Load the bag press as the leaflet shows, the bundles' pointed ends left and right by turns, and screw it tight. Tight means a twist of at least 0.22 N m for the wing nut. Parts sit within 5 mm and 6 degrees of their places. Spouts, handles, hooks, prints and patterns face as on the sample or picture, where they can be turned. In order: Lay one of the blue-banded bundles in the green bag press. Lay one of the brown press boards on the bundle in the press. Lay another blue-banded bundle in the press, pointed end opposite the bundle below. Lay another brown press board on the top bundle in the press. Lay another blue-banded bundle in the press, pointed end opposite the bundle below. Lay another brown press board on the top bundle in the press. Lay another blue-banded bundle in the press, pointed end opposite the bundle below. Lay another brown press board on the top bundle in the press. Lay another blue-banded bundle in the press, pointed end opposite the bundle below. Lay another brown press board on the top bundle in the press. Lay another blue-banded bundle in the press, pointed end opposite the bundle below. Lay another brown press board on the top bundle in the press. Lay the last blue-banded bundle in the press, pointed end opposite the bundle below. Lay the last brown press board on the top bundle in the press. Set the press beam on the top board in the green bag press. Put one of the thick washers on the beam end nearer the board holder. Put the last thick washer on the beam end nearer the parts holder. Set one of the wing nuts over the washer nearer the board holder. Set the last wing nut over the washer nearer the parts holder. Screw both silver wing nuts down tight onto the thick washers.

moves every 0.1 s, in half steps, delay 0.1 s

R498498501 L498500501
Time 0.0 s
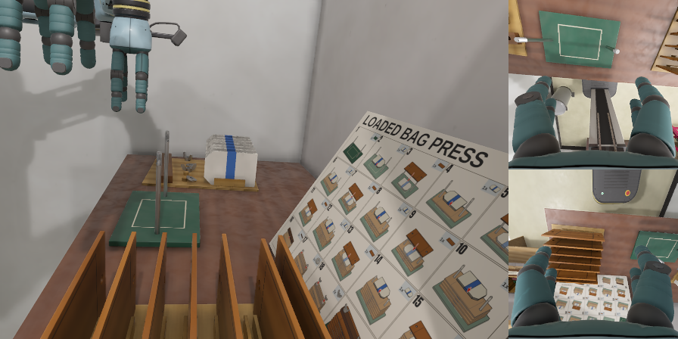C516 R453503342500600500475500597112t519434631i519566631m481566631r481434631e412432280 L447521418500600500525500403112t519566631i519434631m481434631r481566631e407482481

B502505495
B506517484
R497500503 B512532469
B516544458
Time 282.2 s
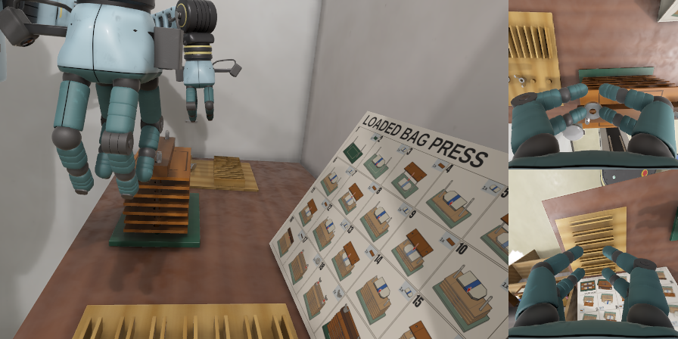C516 R472526329500600500501500600025t519479630i519521631m481521631r481479631e413480281 L474535451513599500512498401012t519514609i519486609m481484611r481516611e418489509

L513504347503500482500
L513506347503502482500m500506497
L512506352503502482500m500506496
L511508369503500482500m500507496r500494496
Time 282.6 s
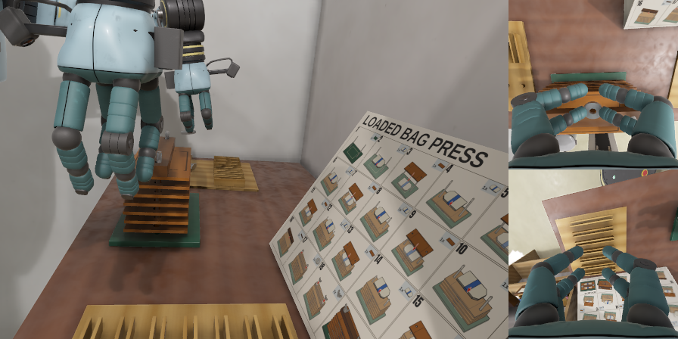C516 R472526328500600500501500600025t519479630i519521631m481521631r481479631e413480281 L477536426522597502511500401012t519514609i519486609m481484611r481516611e431490493

L506508391502500485500m500507495
L500510427501500489500r500494495
L493512458m500508494r500493495
L493510483
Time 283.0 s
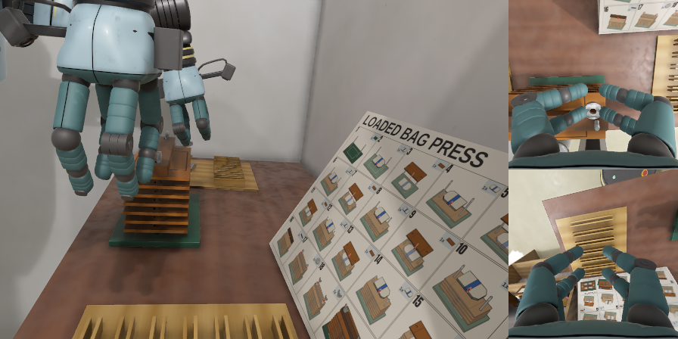C516 R472526328500600500501500600025t519479630i519521631m481521631r481479631e413480281 L478538411528596504512501401012t519514609i519486609m481484611r481516610e436490481

L492506496m500508494r500492495
Lr500492494
Lm500509494
Lm500509493r500491493
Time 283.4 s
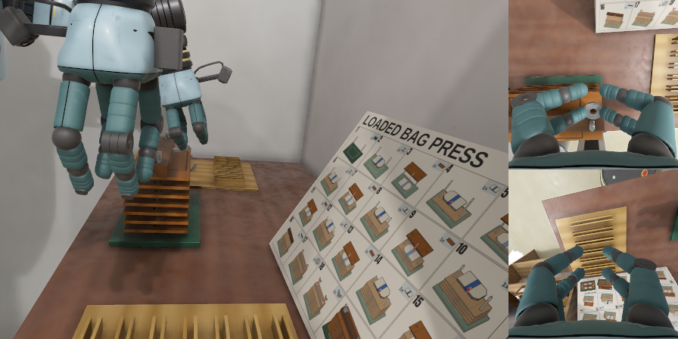C516 R472526328500600500501500600025t519479630i519521631m481521631r481479631e413480281 L477539410529596504511500401012t519514609i519486609m481484610r481516610e436491481

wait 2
Lm500510493r500490493
hold
L497500505m500510492
Lm500511492r500489492
hold
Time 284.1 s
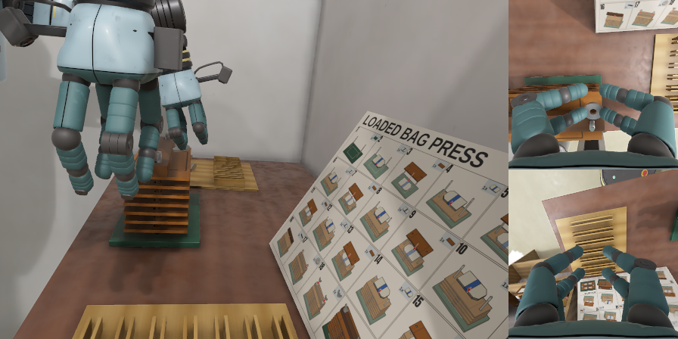C516 R472526328500600500501500600025t519479630i519521631m481521631r481479631e413480281 L477539411529596504511500401012t519514609i519486609m481484610r481516610e436491481

Lr500488492
hold
Lm500512491r500488491
Lr500487491
L492500502499500503500
L485500500499500509500m500513491
L473502500497500518500r500486490
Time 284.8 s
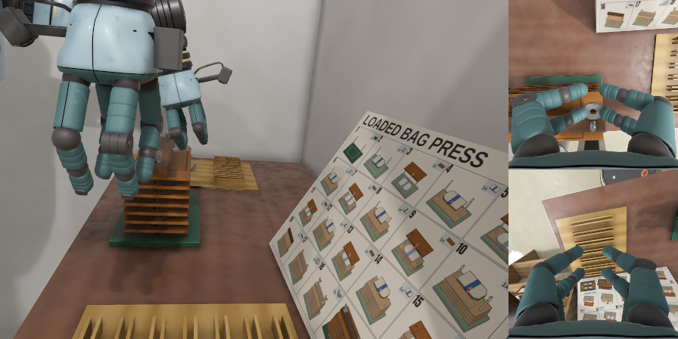C516 R472526328500600500501500600025t519479630i519521631m481521631r481479631e413480281 L477539411528596503511500401012t519514609i519486609m481484610r481516610e436491481

L460506498495500525500m500513490
L453508498496500528500m500514490
L456506499496500528500r500485489
L468508499496500522500
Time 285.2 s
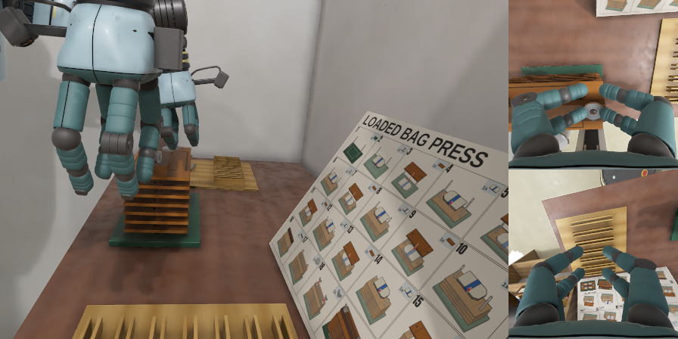C516 R472526328500600500501500600025t519479630i519521631m481521631r481479631e413480281 L471540410516599502511500401012t519514609i519486609m481484610r481516610e436493481

L481512500m500515489
L490520501r500484488
L494524502
L496524501
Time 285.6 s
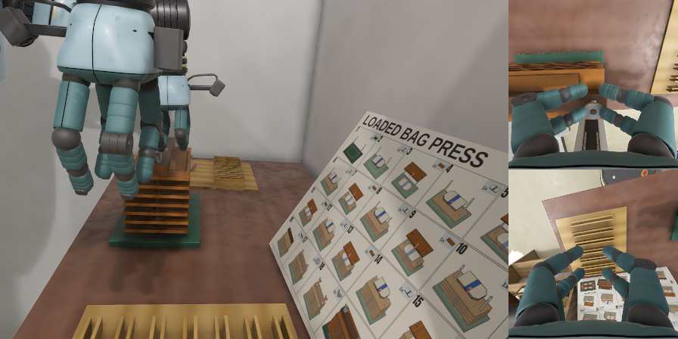C516 R472526328500600500501500600025t519479630i519521631m481521631r481479631e413480281 L468543410508600500511499401012t519514609i519486609m481484610r481516610e435494481

L499522503m500516488
L499516503r500483487
hold
hold
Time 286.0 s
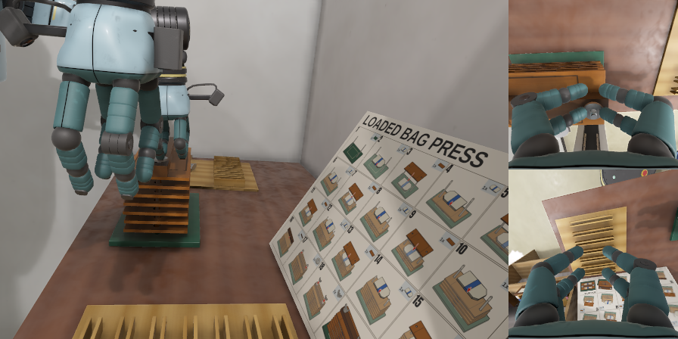C516 R472526328500600500501500600025t519479630i519521631m481521631r481479631e413480281 L468546410508600500511499401012t519514609i519486609m481484610r481516610e435496481

Lm500517487r500482486
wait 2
Lt500511501i500489501m500507491r500492490
L496496501t500512501i500488501m500504492r500494491
Lm500503492r500496491
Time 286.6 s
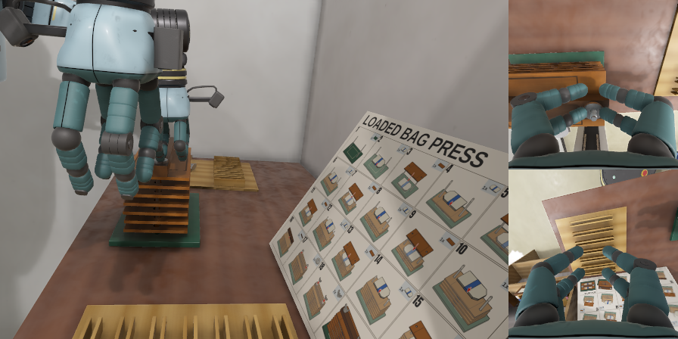C516 R472526328500600500501500600025t519479630i519521631m481521631r481479631e413480281 L468547410508600500511499401021t519519610i519482610m481484609r481516609e435496481

Lm500501495r500497494
L497498503m500500497r500499496
Lm500498499r500501498
Lm500497501r500503500
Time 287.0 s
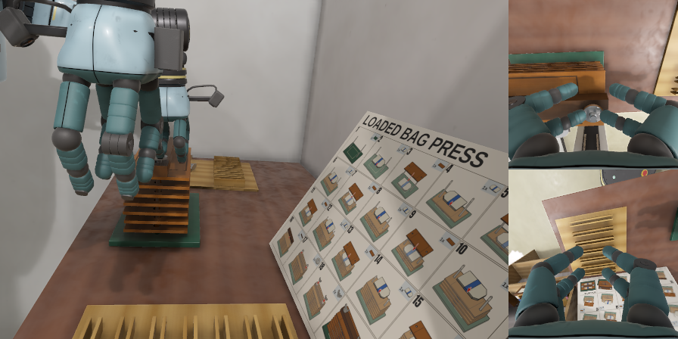C516 R472526328500600500501500600025t519479630i519521631m481521631r481479631e413480281 L468546410508600500511499401036t519526610i519474610m481483604r481516604e435495481

L499500503m500494504r500504502
L505500503m500493506r500507506
L514498504m500494505r500507506
L525486505m500496503
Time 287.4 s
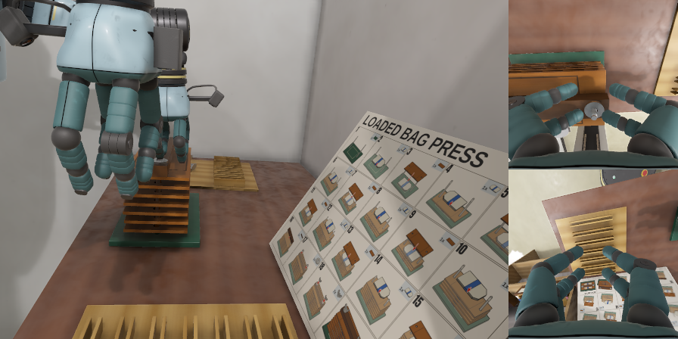C516 R472526328500600500501500600025t519479630i519521631m481521631r481479631e413480281 L468546410508600500512499401036t519526610i519474610m481477608r481521607e435495481

L531470507r500504502
L524448518502490499500r500502501
L509434535503480497500
L494444567503466497500m500499500
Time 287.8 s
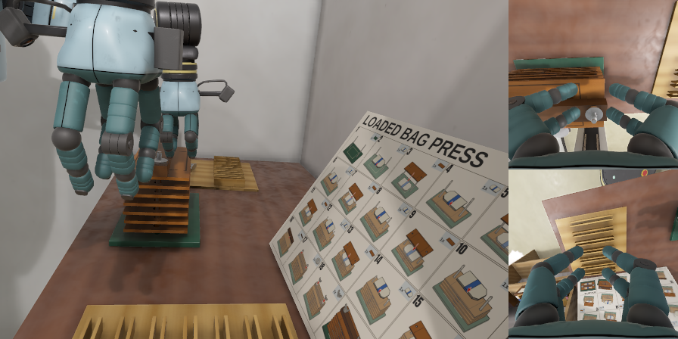C516 R472526328500600500501500600025t519479630i519521631m481521631r481479631e413480281 L473541412508600501514500401036t519526610i519474610m481475610r481526610e436492481

L485468599505458496500
L481486627507452496500
L479496643507450496500
L477500649507450496500
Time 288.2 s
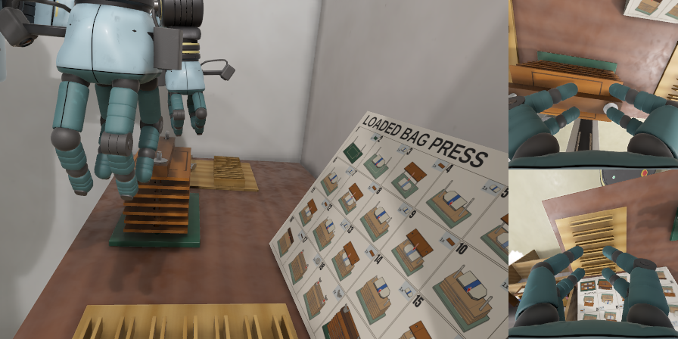C516 R472526328500600500501500600025t519479630i519521631m481521631r481479631e413480281 L471536427510599505536501407036t519526610i519474610m481474610r481526610e430490494

L476500652507450496500
L474500653507450496500
L474500653507450496500
L477502654507450496500
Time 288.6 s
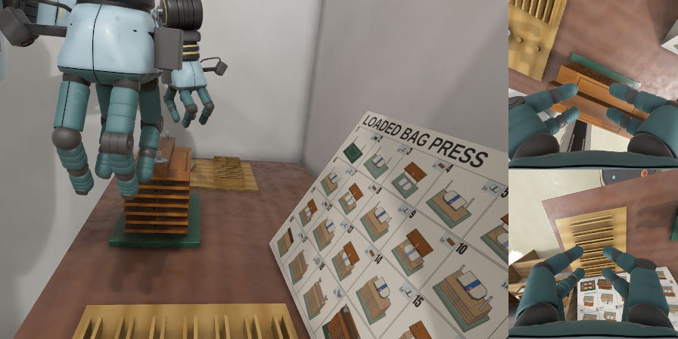C516 R472526328500600500501500600025t519479630i519521631m481521631r481479631e413480281 L468535451510599511560502420036t519526610i519474610m481474610r481526610e417490510

L477502654507450496500
L477500654507450496500
L476502652509450495500
L477516648510450497500
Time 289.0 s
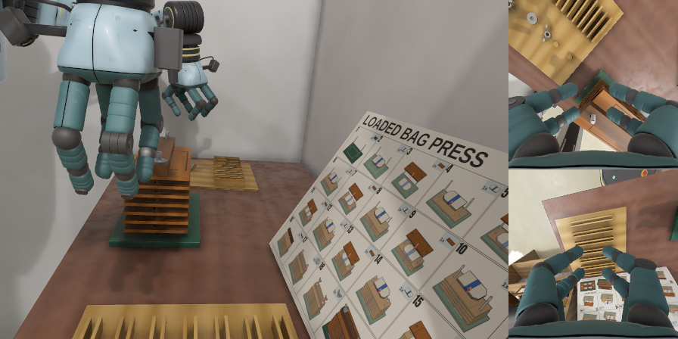C516 R472526329500600500501500600025t519479630i519521631m481521631r481479631e413480281 L465536476509598517580503440036t519526610i519474610m481474610r481526610e402488520

L478532643508452498500
L480554638507454496500
L480572632507456496500
L481582627507458496500
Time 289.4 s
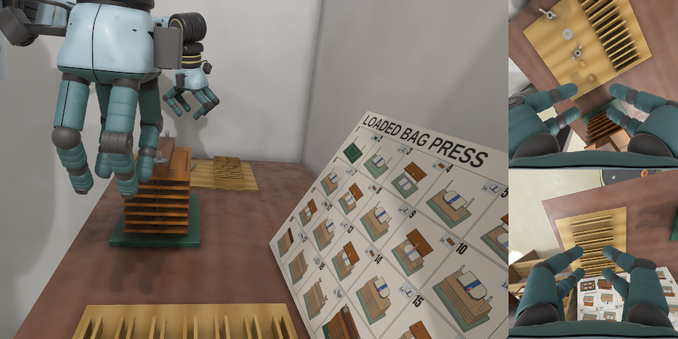C516 R472526329500600500501500600025t519479630i519521631m481521631r481479631e413480281 L462541499506597522593503463036t519526610i519474610m481474610r481526610e391488525

L480586624507460496500
L480588624507460496500
L481590621507460496500
L481592615506460494500
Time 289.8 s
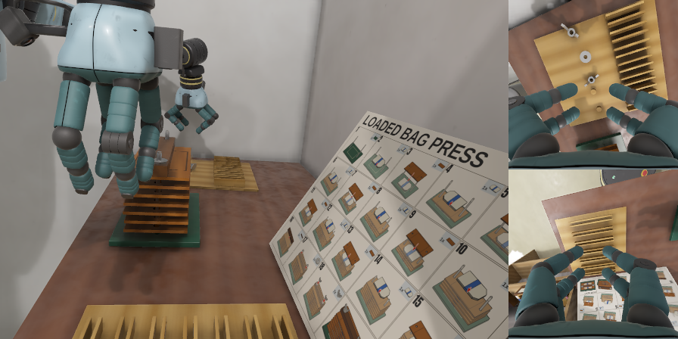C516 R472526329500600500501500600025t519479630i519521631m481521631r481479631e413480281 L459555519502596526599502486036t519526610i519474610m481474610r481526610e385489526

L484590603506460494500
L488576575505470496500
L491558545
L495534518
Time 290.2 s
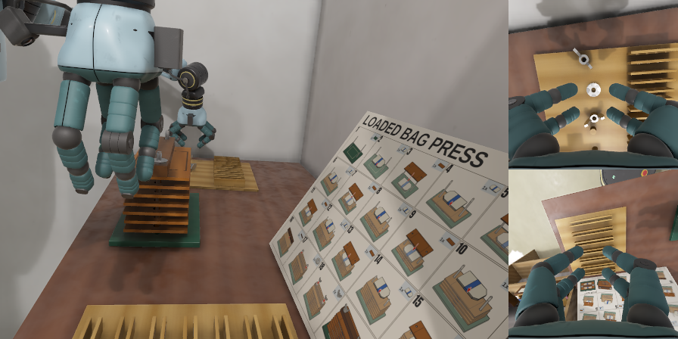C516 R472526329500600500501500600025t519479630i519521631m481521631r481479631e413480281 L456569535498596529600500506036t519526610i519474610m481474610r481526610e386491526

L499518503
L499508498501500497500
hold
hold
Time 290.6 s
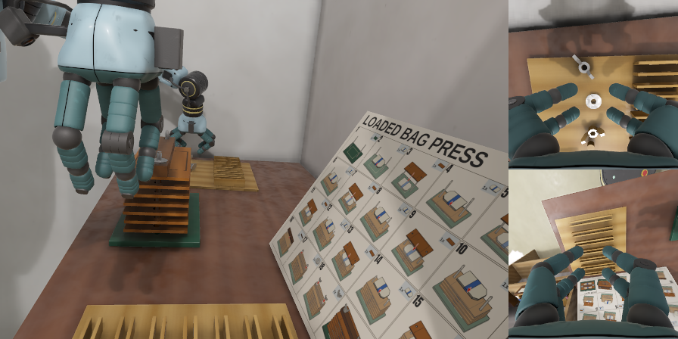C516 R472526329500600500501500600025t519479630i519521631m481521631r481479631e413480281 L456573537498596529600500508036t519526610i519474610m481474610r481526610e386492525

hold
L497498499
hold
L497502499t500499499i500502499m500502499r500498499
L498510501t500497499i500505498m500505498r500495498e512498498
L498524501501500502500t500499499i500502499m500502499r500498499
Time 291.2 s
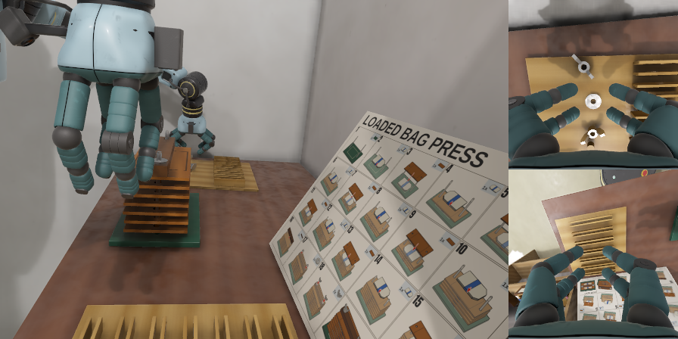C516 R472526329500600500501500600025t519479630i519521631m481521631r481479631e413480281 L456573536498596529600499508034t519525610i519476609m481476609r481524610e386492525

L498540501t500497499i500505498m500505498r500496498
L498546501t500499500i500499500m500499500r500501500
L498542501
L500528500
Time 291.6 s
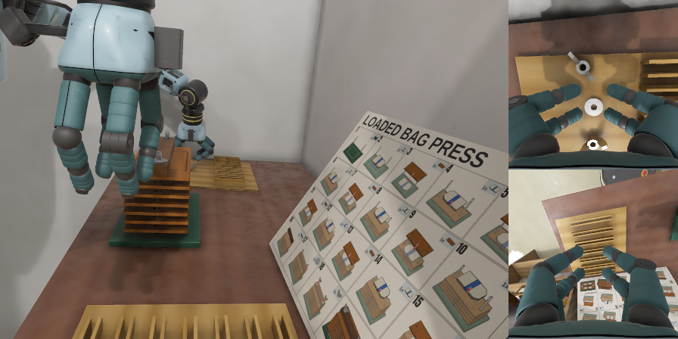C516 R472526329500600500501500600025t519479630i519521631m481521631r481479631e413480281 L456580537497595530600500508030t519523609i519477608m481477609r481523609e389494525

L497516499
hold
hold
hold
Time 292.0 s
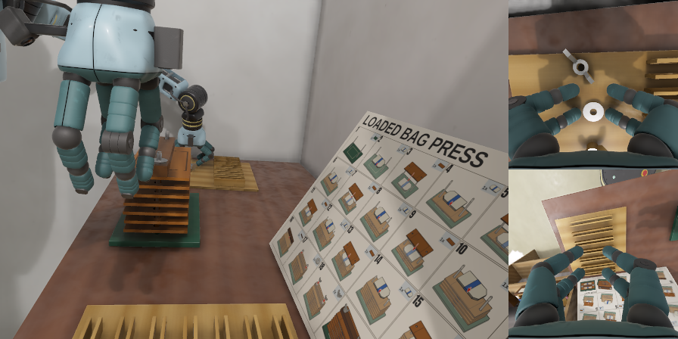C516 R472526329500600500501500600025t519479630i519521631m481521631r481479631e413480281 L456582537498595530600500508031t519523609i519476609m481476609r481524609e389494524

Lt500495500i500505500m500505500r500495500
L497502499
Lt500495500
Lt500495500i500505501m500504501r500496501
L498502501t500496500i500505501m500504501r500496501
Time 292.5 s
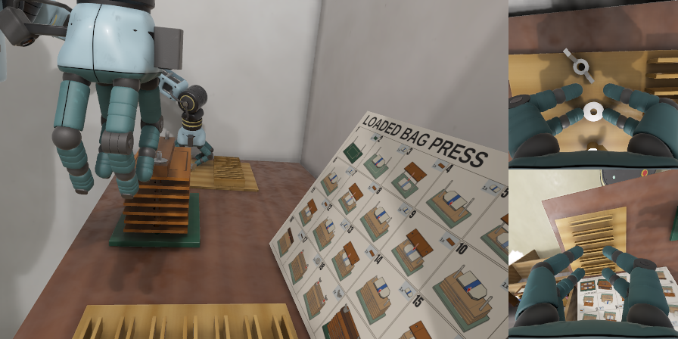C516 R472526329500600500501500600025t519479630i519521631m481521631r481479631e413480281 L456582537498596530600500508021t519518609i519481609m481481608r481519608e389494524

Li500505500m500500501r500501501
Lt500498499i500502498m500503499r500497499
Lt500497498i500504497m500506497r500494497
Lt500496498i500504497m500507497r500493497
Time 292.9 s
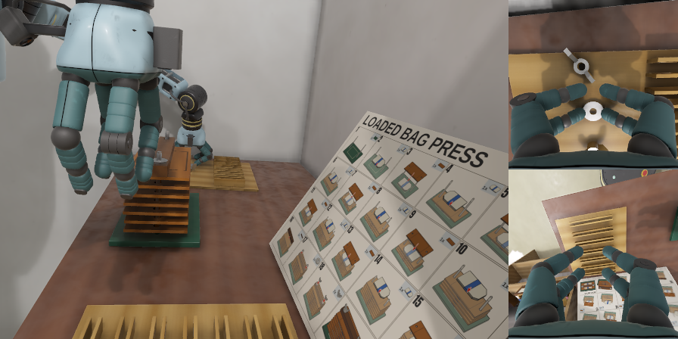C516 R472526329500600500501500600025t519479630i519521631m481521631r481479631e413480281 L456582537498596529600500508013t519514609i519485608m481482609r481518609e389494524

Lt500497498i500505497m500507497r500493497
L498498501500500500500t500498499m500508497r500492497
L498492501m500508496r500492496
L498472501t500503503i500496504m500504501r500496501
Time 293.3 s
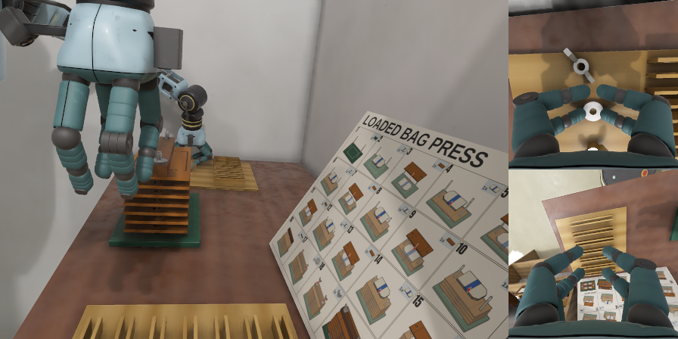C516 R472526329500600500501500600025t519479630i519521631m481521631r481479631e413480281 L456582537498596529600500508005t519511607i519490605m481483609r481517609e389494524

L500444500t500503502
L499410498t500503502i500496503m500504500r500496500
L499382496m500504499r500496499
L496366480m500505498r500495498
